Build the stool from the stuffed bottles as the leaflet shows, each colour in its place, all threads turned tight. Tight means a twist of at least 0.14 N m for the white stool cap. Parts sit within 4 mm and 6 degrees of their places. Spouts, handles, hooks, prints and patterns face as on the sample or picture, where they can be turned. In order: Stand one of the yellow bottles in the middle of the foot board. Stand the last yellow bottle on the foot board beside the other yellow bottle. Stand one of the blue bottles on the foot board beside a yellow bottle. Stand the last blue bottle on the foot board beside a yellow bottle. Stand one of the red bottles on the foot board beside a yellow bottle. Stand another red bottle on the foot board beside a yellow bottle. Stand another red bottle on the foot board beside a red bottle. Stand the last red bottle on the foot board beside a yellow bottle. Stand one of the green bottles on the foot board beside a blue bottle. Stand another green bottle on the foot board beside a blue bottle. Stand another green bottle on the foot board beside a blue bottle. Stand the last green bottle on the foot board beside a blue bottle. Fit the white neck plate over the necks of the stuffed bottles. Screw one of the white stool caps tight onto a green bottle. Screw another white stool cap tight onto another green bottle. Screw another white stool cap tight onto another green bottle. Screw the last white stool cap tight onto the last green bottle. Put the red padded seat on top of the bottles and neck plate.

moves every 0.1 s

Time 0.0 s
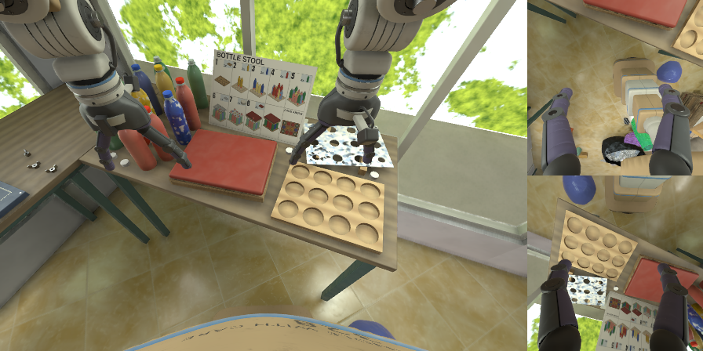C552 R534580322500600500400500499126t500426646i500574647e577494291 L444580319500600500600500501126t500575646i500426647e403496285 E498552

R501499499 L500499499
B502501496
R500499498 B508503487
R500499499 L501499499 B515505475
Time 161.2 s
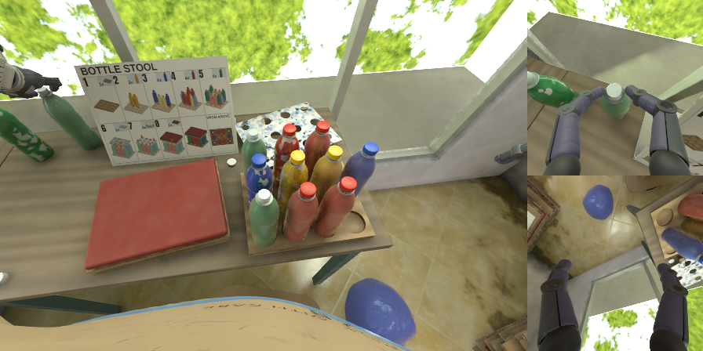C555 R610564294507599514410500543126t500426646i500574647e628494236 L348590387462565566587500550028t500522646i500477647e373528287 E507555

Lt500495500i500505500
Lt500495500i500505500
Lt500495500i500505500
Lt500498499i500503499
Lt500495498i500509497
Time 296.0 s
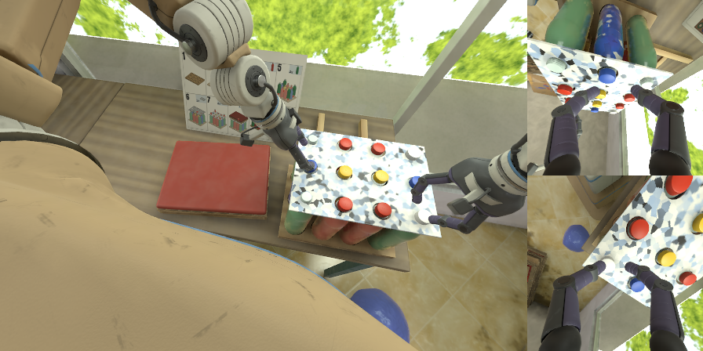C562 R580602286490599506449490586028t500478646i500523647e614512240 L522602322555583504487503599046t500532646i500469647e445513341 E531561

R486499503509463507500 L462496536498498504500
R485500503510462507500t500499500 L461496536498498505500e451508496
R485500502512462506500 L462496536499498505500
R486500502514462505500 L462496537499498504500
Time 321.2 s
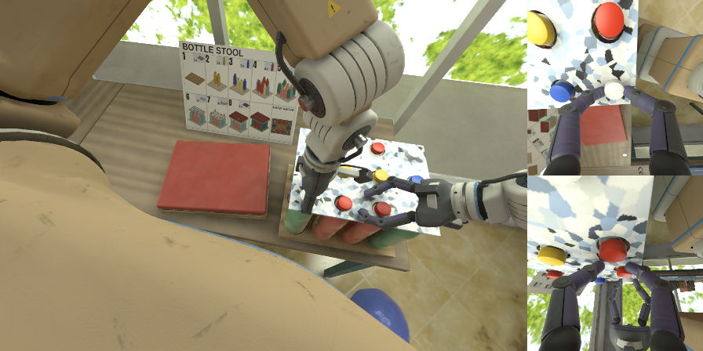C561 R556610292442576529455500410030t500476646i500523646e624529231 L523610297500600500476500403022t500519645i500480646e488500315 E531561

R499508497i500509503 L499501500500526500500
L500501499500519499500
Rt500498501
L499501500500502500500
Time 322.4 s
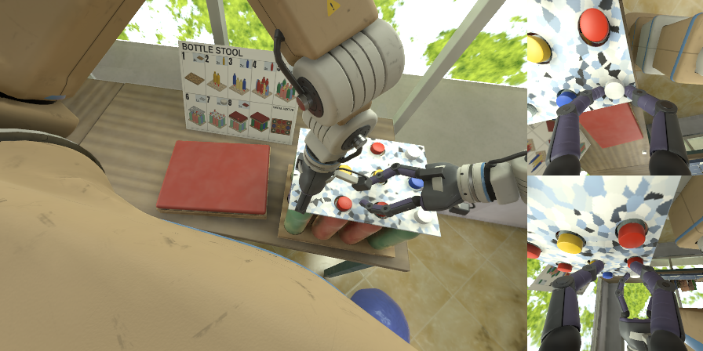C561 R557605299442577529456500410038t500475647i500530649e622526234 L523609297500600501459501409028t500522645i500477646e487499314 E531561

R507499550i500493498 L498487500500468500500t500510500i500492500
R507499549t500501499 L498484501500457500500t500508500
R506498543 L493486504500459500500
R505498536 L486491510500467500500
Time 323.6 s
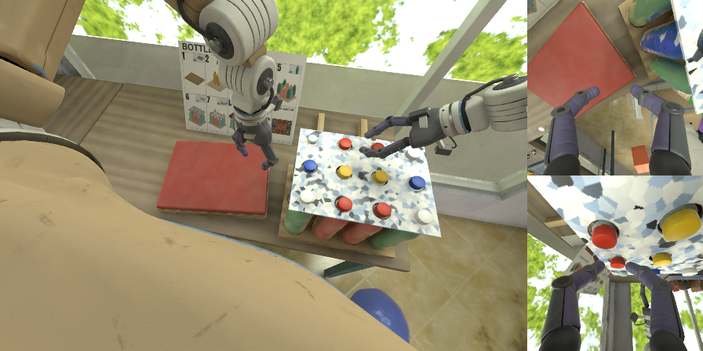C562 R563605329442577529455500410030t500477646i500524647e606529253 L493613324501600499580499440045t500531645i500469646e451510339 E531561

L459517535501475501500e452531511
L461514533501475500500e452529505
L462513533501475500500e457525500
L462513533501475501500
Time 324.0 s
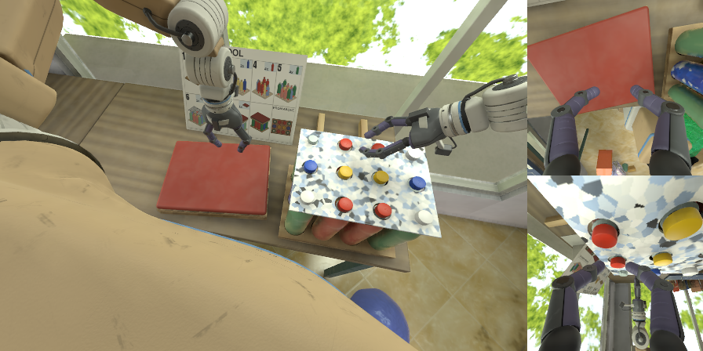C562 R563605329443577529455500410030t500477646i500524647e606529253 L475621340500600500597499475045t500531645i500469646e429523341 E531561

R500499498 L461513531501475500500e465517494
L461513527501475500500e467517493
L459514521501475500500e471514491
L458514513500475500500e471511489
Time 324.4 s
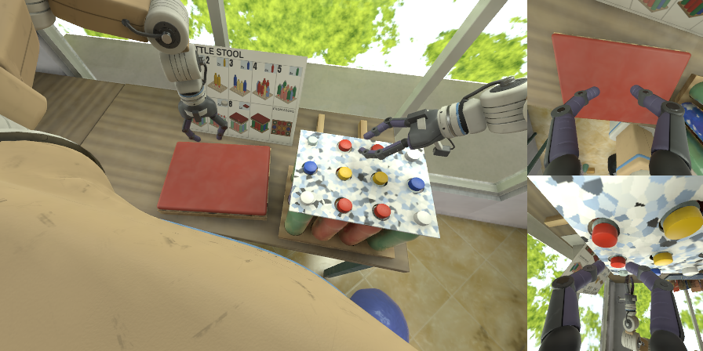C562 R563606329443577529455500410030t500477646i500524647e606530253 L457629353500600500599500514045t500531645i500469646e414531338 E531561

L457513504500475500500
L454512497501475501500
L454512489501475501500
L453513483500475500500
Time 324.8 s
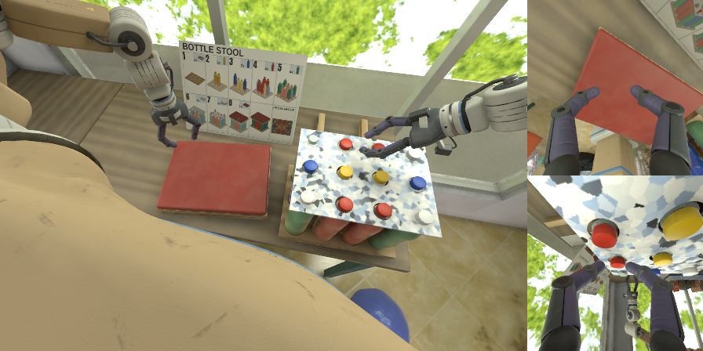C562 R563605329443577529455500410030t500477646i500524647e607529253 L437634353500600500586500550045t500531645i500469646e398534330 E531561

L452513480500475500500
L451513478500475501500
L452513479501475500500
L452513479501475500500
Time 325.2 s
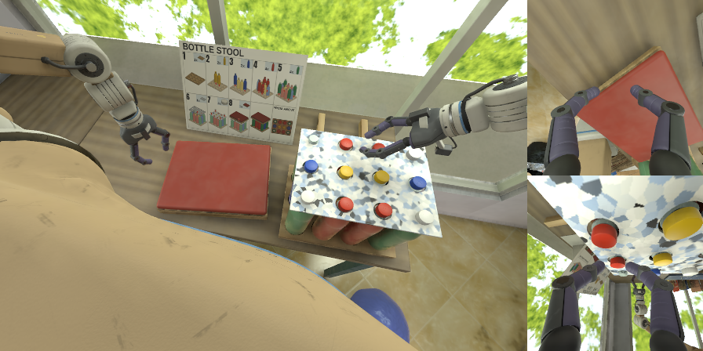C562 R563605329443577529455500410030t500477646i500524647e607530253 L416641345501600500561500579045t500531645i500469646e384537315 E531561

L452513479500475500500
L453513480500476500500
L451513479500475501500
L452512479500475501500e491494485
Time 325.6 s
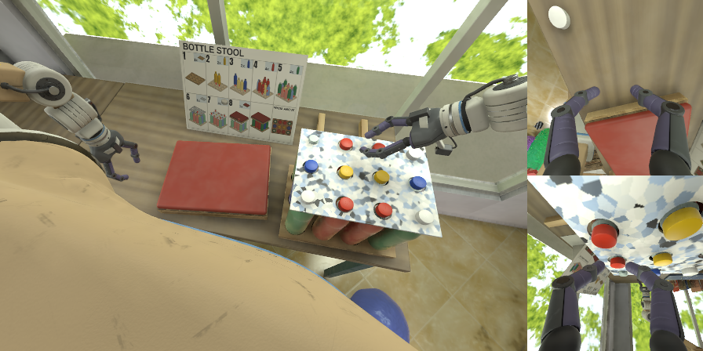C562 R563605329443577529455500410030t500477646i500524647e607530253 L394647337500600500526500596045t500531645i500469646e376537303 E531561

L451513478500475500500e495492491
L452513479500475500500e498494496
L456512481501477500500e500495503
L460510483501479501500e502498508
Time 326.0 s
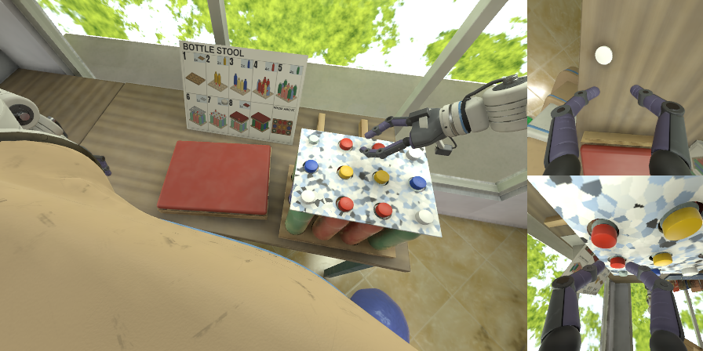C562 R563605329443577529455500410030t500477646i500524647e607530253 L373654329501600500489500599045t500531645i500469646e375535301 E531561

L471506487500485501500e503501509
L482503492500490500500e503502507
L492501496
hold
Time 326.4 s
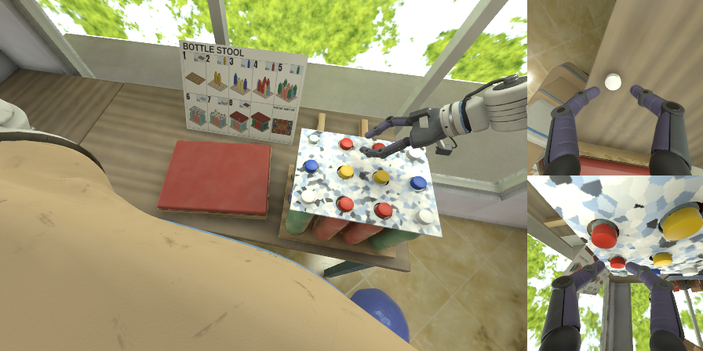C562 R563605329443577529455500410030t500477646i500524647e607530253 L364656325501600500473501596045t500531645i500469646e376535303 E531561

hold
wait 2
L501498498
L502498498
hold
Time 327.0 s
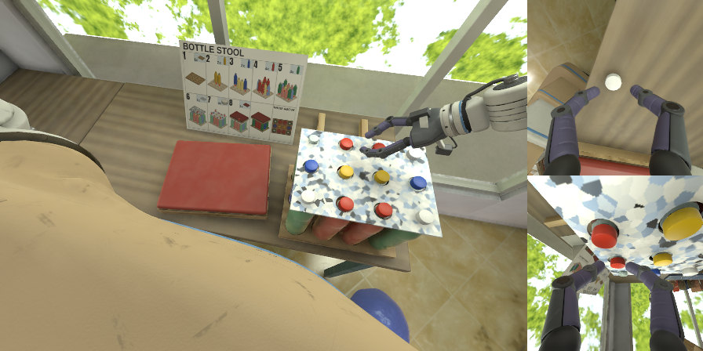C562 R563605329443577529455500410030t500477646i500524647e607530253 L364656325500600500473500596045t500531645i500469646e376534303 E531561

hold
hold
L501503498
L501508498
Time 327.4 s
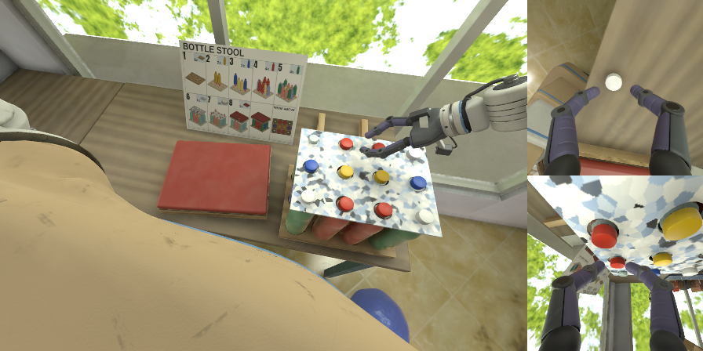C562 R563605329443577529455500410030t500477646i500524647e607530253 L364658325500600500473500596045t500531645i500469646e376535304 E531561

L501513498
L500515498t500496500i500505500
L501512499
L501509498i500505500
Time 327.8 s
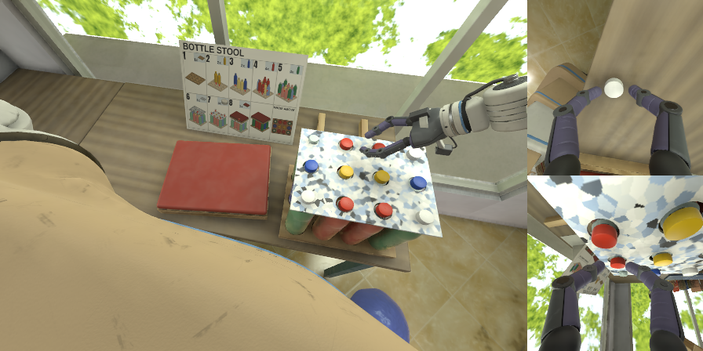C562 R563605329443577529455500410030t500477646i500524647e607530253 L364664325500600500473500596038t500528645i500473646e379540309 E531561

L500504498t500496500i500505500
Li500505500
L500499499t500496501
Lt500497500i500504500
Lt500496500i500504500
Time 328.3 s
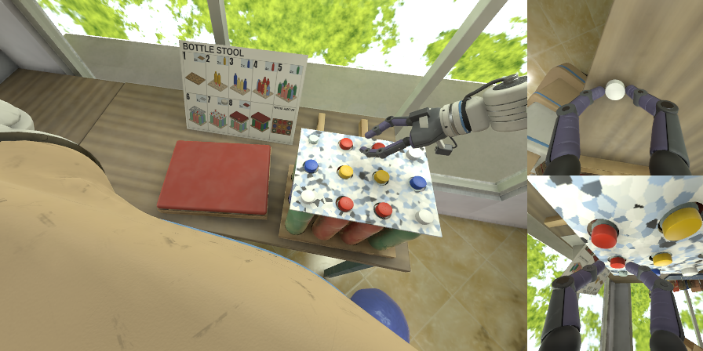C562 R563605329443577529455500410030t500477646i500524647e607530253 L364665325500600500473500596029t500523646i500477646e380541310 E531561

Lt500495500i500505500
Lt500494498i500510497
Lt500487495i500521492
Lt500482492i500529487
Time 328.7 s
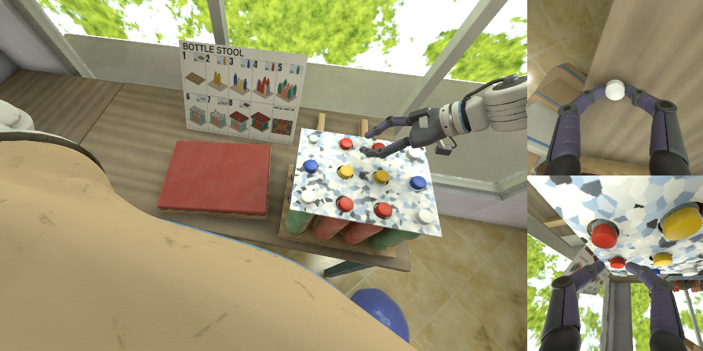C562 R563605329443577529455500410030t500477646i500524647e607530253 L364665325500600500473500596025t500521645i500480646e380541310 E531561

Li500527488
L502498499t500481493i500527488
L507496499500498500500
L513492500500495500500t500482493
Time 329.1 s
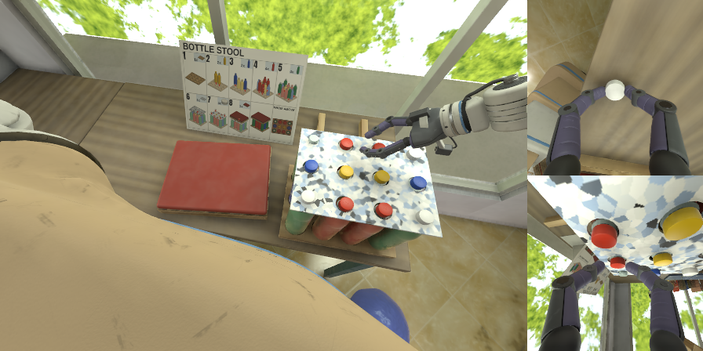C562 R563605329443577529455500410030t500477646i500524647e607530253 L366664325500600500471500596024t500521645i500480646e380541309 E531561

L525486501500492500500
L537480502500489500500e493484490
Re497499501 L544476503500487500500e495485491
L548475503500485500500
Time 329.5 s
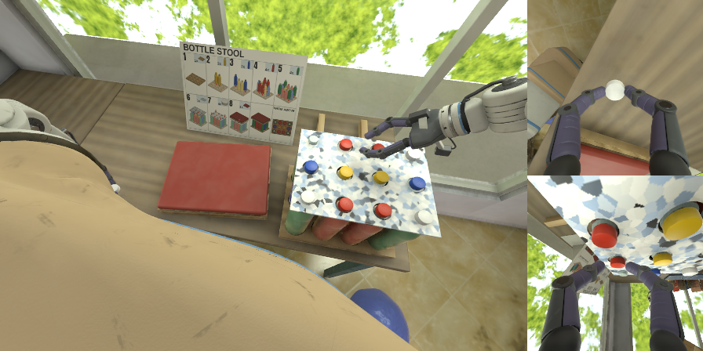C562 R563605329443577529455500410030t500477646i500524647e607530253 L382656326500600500455500589024t500521645i500480646e377535305 E531561

L549475503500485500500
L550474504500485500500
L549475503500485500500
L549476502499485499500
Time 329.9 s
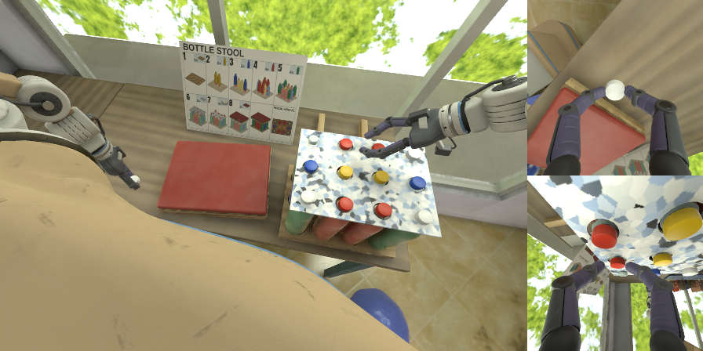C562 R563605329443577529455500410030t500477646i500524647e607530253 L404645328500600501435499576024t500521645i500480646e376533304 E531561

L550476503499485499500
L549476503500485500500
L549476502500485500500
L548475502499485500500
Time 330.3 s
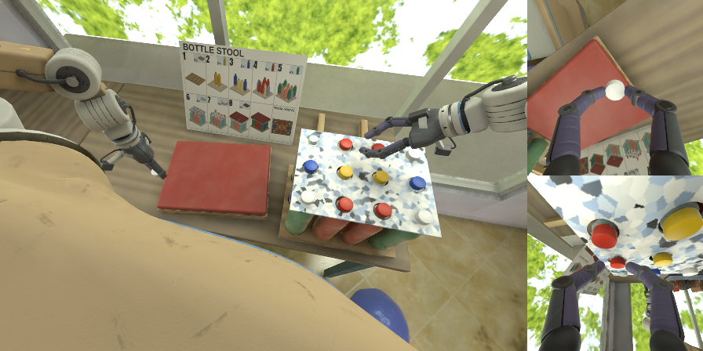C562 R563605329443577529455500410030t500477646i500524647e606530253 L426635329500600501420500560024t500521645i500480646e381536312 E531561

L548475503499484500500
L548476503500484500500
L549476502500485500500e539503537
L549475502499485500500e543493536
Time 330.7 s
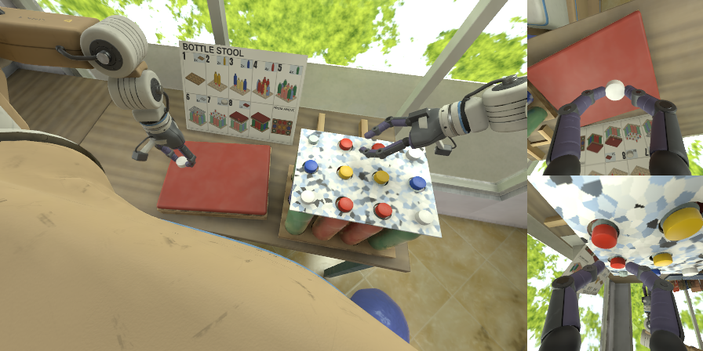C562 R563605329443577529455500410030t500477646i500524647e606529253 L447624331500600501408500540024t500521645i500480646e395539327 E531561

L549474502499484500500e549482534
Re498500502 L548475502500484500500e550474528
L549476502500485500500e550469523
L549475502499485500500e553465515
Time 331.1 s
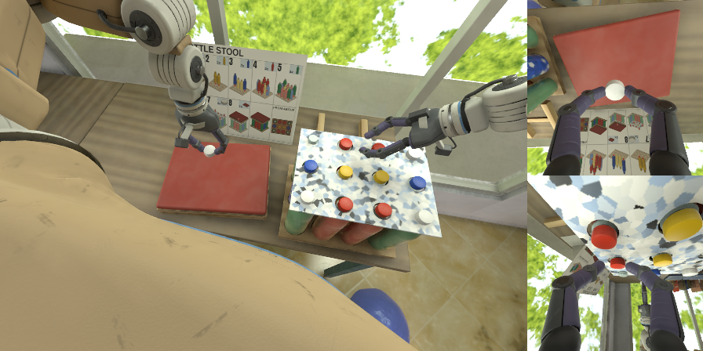C562 R563605329443577529455500410030t500477646i500524647e606529253 L468614332500600500402500518024t500521645i500480646e417529339 E531561

L550476502499484499500e552463508
L550478503500484499500e552467502
L550482503500485500500e550473499
L550485502500485500500e551480495
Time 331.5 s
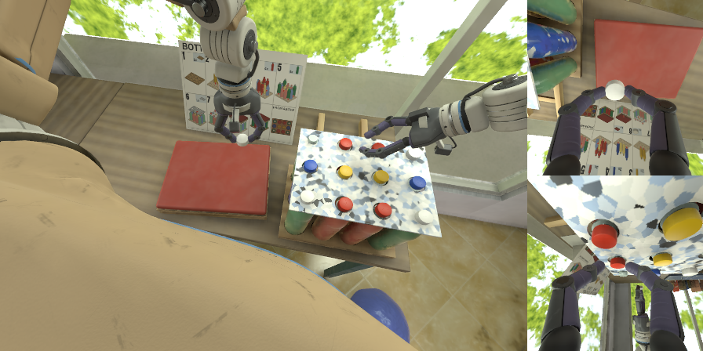C562 R563605329443577529455500410030t500477646i500524647e606529253 L487606334499600500400499497024t500521645i500480646e440514341 E531561

L552489503500485499500e549490494
L552493503500486499500
L552496503501486499500
L552497503501486499500
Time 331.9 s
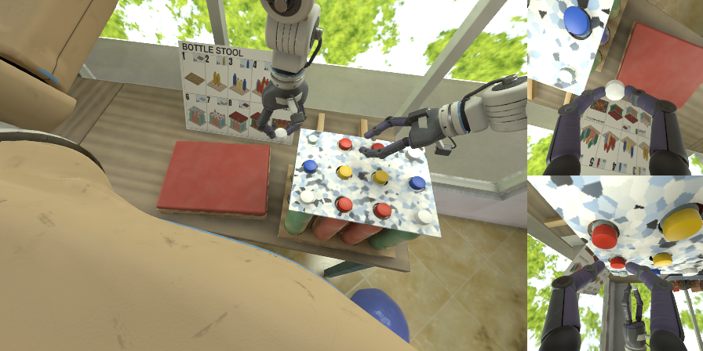C562 R563605329443577529455500410030t500477646i500524647e606529253 L514603336499600500404499472024t500521645i500480646e461512337 E531561

L549499503500486499500
L543499502501488499500
L531499501501491499500
L517499501501495499500
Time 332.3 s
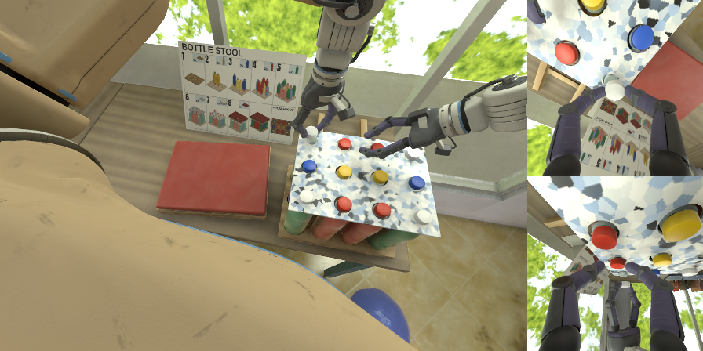C562 R562605329442577529455500410030t500477646i500524647e605529253 L530603337499600500410500456024t500521645i500480646e478515329 E531561

L507499500
hold
hold
hold
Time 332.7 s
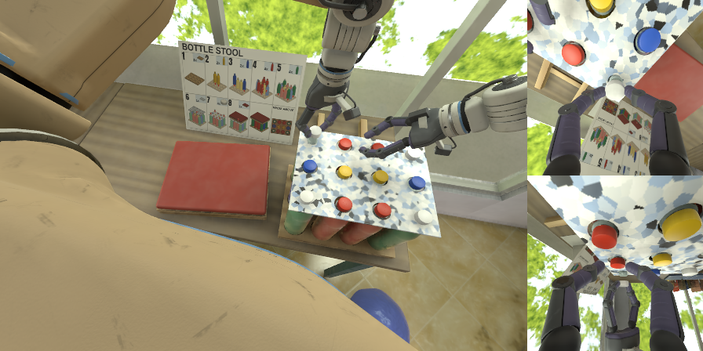C562 R563605329442577529455500410030t500477646i500524647e606529253 L532603337500600501410500456024t500521645i500480646e481516328 E531561

hold
hold
L497499499
hold
L497499499
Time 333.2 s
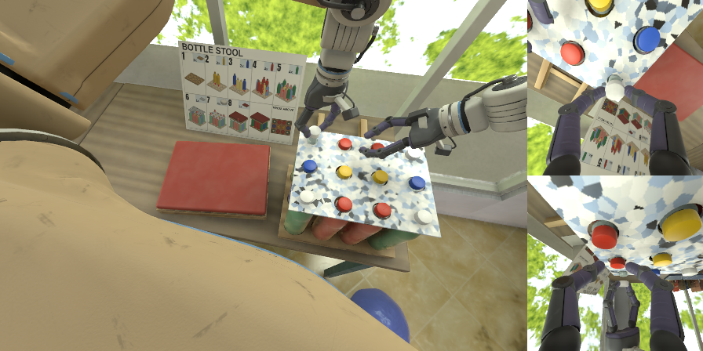C562 R563605329442577529455500410030t500477646i500524647e606529253 L532603337500600501410500456024t500521645i500480646e480516329 E531561

hold
hold
hold
R499504498 L499500499500493500500
R499509498 L499501499500486500500
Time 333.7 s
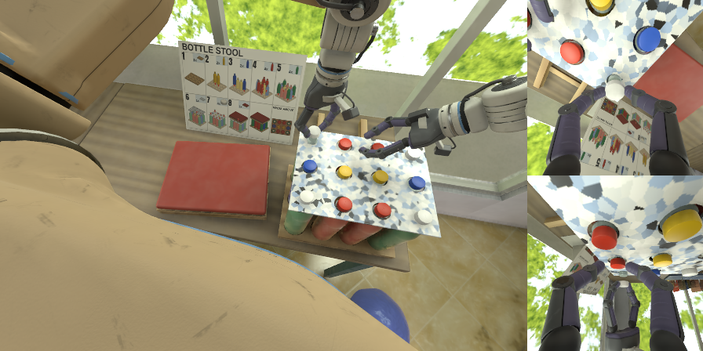C562 R563606329442577529455500410030t500477646i500524647e606530253 L531603337500600500412500452024t500521645i500480646e480516329 E531561

R499510499 L499503498500476500500
R499509499 L499504498500467500500e503505499
R499507498 L498505499500467500500e503501498
R500505498 L499503499500474500500
